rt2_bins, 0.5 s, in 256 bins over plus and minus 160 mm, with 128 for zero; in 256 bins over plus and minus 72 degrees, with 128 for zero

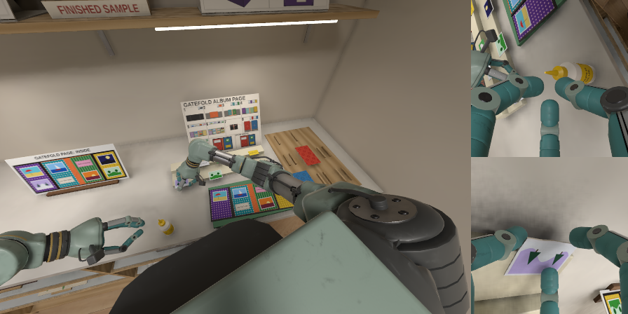R 564 -7 32, 10 46 -88, 19 86 47, 44, tips 0 -31 146, 25 15 146, -25 15 146. L 374 154 178, 10 -74 -67, -90 21 -37, 14, tips 0 15 147, 13 -7 147, -14 -7 147. Base. Head -29 49. Camera 95 -36 685, 58 -32 -75, -48 -88 0

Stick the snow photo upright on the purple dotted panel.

0 128 126 132 128 128 128 200 128 132 127 124 126 126 132 125 126 128 128 128 128 128 128 230 128 128 128 128 128 128 128 128 128 128 128 128 128 128
